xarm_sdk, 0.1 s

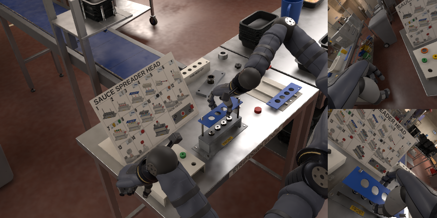R 464 -10 152, 2 -1 -100, 98 -21 2, 52, tips 15 12 124, 23 79 125, 7 79 125, -10 43 56, -22 42 51. L 460 499 249, 0 0 -100, -100 -9 0, 14, tips 15 -26 124, 15 -67 125, 6 -43 75, -10 -40 66, -21 -39 60. Base. Camera 6 916 1070, 47 -59 -66, -83 -55 -9
right.set_servo_cartesian([464.2, -10.0, 151.7, 178.9, 0.5, 78.0])
right.set_gripper_position(458)
right.move_thumb(15.2, 12.0, 124.2)
right.move_index(23.4, 78.7, 125.2)
right.move_middle(6.7, 78.7, 124.8)
right.move_ring(-10.2, 42.7, 56.3)
right.move_little(-21.8, 41.8, 51.3)
left.set_servo_cartesian([459.6, 499.1, 248.6, 180.0, -0.1, -85.0])
left.set_gripper_position(123)
left.move_thumb(15.1, -26.1, 124.0)
left.move_index(15.1, -66.6, 125.0)
left.move_middle(6.3, -43.3, 74.6)
left.move_ring(-9.9, -39.9, 65.9)
left.move_little(-21.0, -39.1, 59.5)
base.move(0.0, 0.0, 0.0)

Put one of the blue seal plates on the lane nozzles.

right.set_servo_cartesian([464.6, -10.4, 131.4, 178.6, 0.0, 78.0])
right.set_gripper_position(325)
right.move_thumb(15.5, 22.9, 123.3)
right.move_index(23.0, 73.1, 124.4)
right.move_middle(6.7, 73.5, 123.8)
right.move_ring(-10.6, 42.1, 55.6)
right.move_little(-21.4, 41.8, 51.4)
left.set_gripper_position(122)
left.move_thumb(15.4, -26.6, 123.8)
left.move_index(14.9, -67.1, 125.0)
left.move_middle(6.3, -43.3, 74.7)
left.move_ring(-9.9, -39.8, 65.6)
left.move_little(-21.6, -39.2, 59.3)
base.move(-0.2, 0.0, 0.0)
